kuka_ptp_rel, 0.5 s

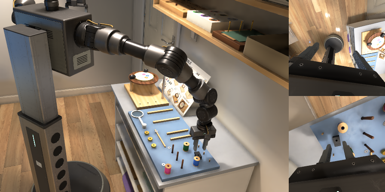R joints 73 92 -127 67 -38 19 -150, 185 -786 83, 0 0 -100, -70 71 0, 36. L joints 143 31 -117 122 -69 39 -158, 420 222 499, 0 0 -100, 42 -91 0, 110. Torso joints 844. Base. Camera -809 -1058 930, 74 45 -50, 54 -84 5

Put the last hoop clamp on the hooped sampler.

R: PTP_REL {A1 -4.75, A2 -4.05, A3 -3.95, A4 -2.71, A5 8.39, A6 2.52, A7 5.81}
L: PTP_REL {A1 -0.06, A2 -0.08, A3 -0.03, A4 -0.12, A5 0.00, A6 0.00, A7 -0.06}
